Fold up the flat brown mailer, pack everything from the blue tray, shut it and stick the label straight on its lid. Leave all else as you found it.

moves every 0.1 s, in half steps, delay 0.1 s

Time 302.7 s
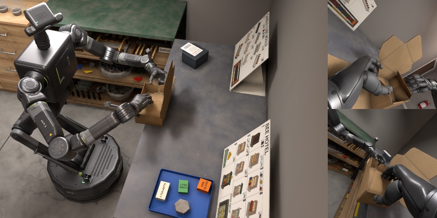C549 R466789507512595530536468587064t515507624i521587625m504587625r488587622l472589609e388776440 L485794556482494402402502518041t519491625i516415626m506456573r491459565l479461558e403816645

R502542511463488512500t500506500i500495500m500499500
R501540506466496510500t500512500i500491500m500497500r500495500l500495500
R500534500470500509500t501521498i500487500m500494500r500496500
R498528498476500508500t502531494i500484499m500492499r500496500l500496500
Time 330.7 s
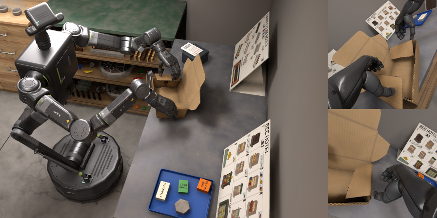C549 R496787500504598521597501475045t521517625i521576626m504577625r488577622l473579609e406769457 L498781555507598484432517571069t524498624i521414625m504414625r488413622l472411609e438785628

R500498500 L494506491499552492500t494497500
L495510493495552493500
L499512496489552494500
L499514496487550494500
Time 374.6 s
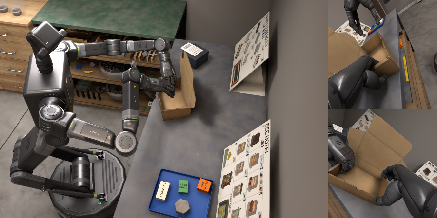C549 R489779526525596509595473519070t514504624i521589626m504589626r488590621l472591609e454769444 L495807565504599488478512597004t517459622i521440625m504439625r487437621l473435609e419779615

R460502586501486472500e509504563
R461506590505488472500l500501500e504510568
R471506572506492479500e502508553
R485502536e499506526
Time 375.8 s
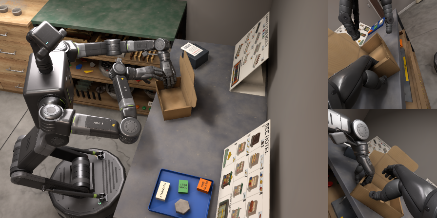C549 R481779547545588515584453528066t556530621i523613619m504608626r487601621l471593608e455770458 L495807565504599488478512597003t517458622i521440625m504440625r488438621l473435609e419779615

Rt492561460i502517487m501535478r496535479l490525481
Rt482536475i501509492m501514488r498519484l493519483
Rt492511492i499501499m500502498r499508492
Rt496496504i494479516m499477516r500494505l498504495
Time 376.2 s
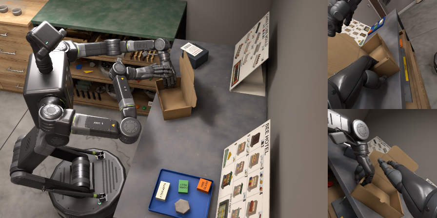C549 R481779547545588515584453528031t563599576i526639602m505651604r483641602l462617592e455770458 L495807565504599488478512597003t517458622i521440625m504440625r488438621l473435609e419779615

Rt494480512i491445528m499431520r502456521l501482511
Rt483466513i492421522m501401488r505412504l509440510
Rt471456504i497428507m502419459r507411466l516422482
Rt470461496i500457497m503460455r506443447l513443460
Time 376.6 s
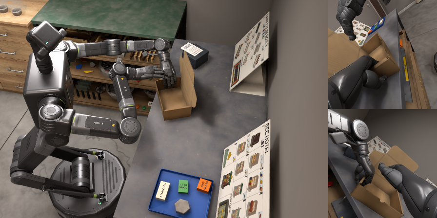C549 R481779547545588515584453528000t553585587i517592627m503583623r485597620l464597603e455770458 L495807565504599488478512597003t517458622i521440625m504440625r488438621l473435609e419779615

Rt478474493i501484497l509478460
Rt490489496i500496499m500498493l504498481
Rt494497497i500501500m500500495r500500496l501500494 Lt500479489m501511494r500503499
R501504514500498500500t499499498i500499500
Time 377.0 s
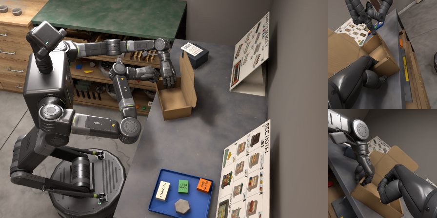C549 R481779547545588515584453528000t524545583i517549625m506543578r490540567l478539561e455770458 L495807565504599488478512597003t517458622i521440625m504440625r488438621l473435609e419779615

R508514544500494500500t499499499i500499500l500500499
R515528564500492500500t498499498
R518538566500492500500
R514540547e495514530
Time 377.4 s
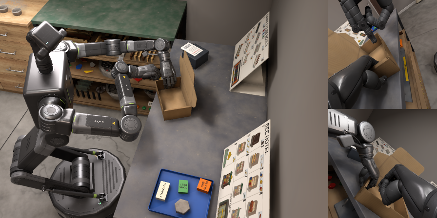C549 R483782554544588516583453531000t523544582i517548625m506544575r490540566l478539560e455772463 L495807565504599488478512597003t517459622i521441625m505440624r488438621l473435609e419779615

R506532521e498510512
R502522502
R499516496
R499512496
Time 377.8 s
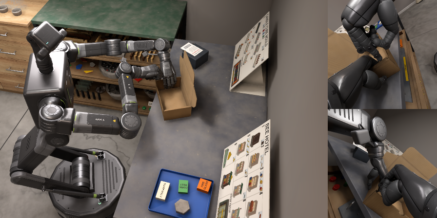C549 R485790561544588517582453532000t521544581i517547624m506544575r490540566l478539560e454774467 L495807565504599488478512597003t517459622i521441625m505440624r488438621l473435609e419779616

hold
R498504498500498500500i500501500
hold
hold
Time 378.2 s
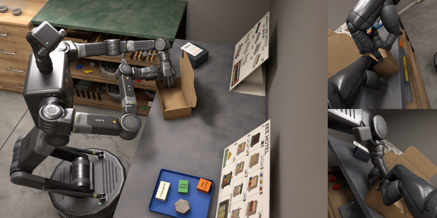C549 R484791561544588518582452532000t521544581i517547624m506544575r490540566l478539560e454775467 L495807565504599488478512597003t517459622i521441625m505440624r488438621l473435609e419779616

R498514498i500502501
R498524498
R499532496i499503501
R503538496i500501500
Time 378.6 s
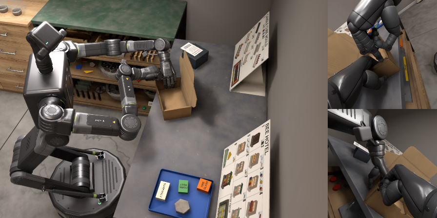C549 R484791561545587518581451532000t521544581i517548625m506544575r490540566l478539560e454776466 L495807565504599488478512597003t516459622i521441625m505440624r488438621l473435609e419779615

R505538497
Ri500498499 Lt501480491m500512494
Ri501495498
Ri500496499
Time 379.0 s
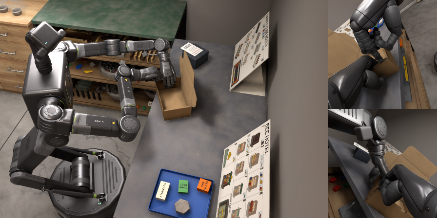C549 R484791561546587519580450532000t521544581i517551625m506544575r490540566l478539560e454777466 L494807565504599489478512597003t516458622i521440625m505439624r488438621l473435609e419779615

hold
R506538499i501496499
R506544499i501496499 L498500498504502501500
R507550497i501496499 L498502498508502501500
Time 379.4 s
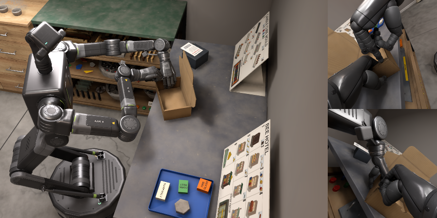C549 R484791561546586519580450532000t521544581i517550625m506544575r490540566l478539560e454777466 L494807565504599489478512597004t516459622i521440625m504440624r488438621l473435609e419779615

R507554497i501495498 L499502496512500502500
R507558497 L501504496514500503500
Ri501493498 L501506496513500504500
R510558500i501494498 L500508498513502504500
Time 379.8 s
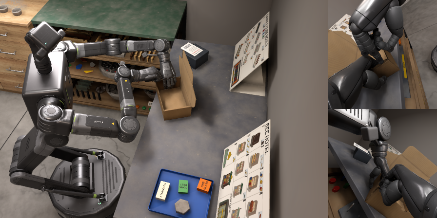C549 R483792561547586520580448532000t521544581i516552626m506544575r490540566l478539560e453778466 L494807565504600496478504597004t516459622i521440625m504440624r488438621l473435609e420777614

L500508498511502504500
Ri501492498 L500510498509500504500
Ri502489496
Ri502491497
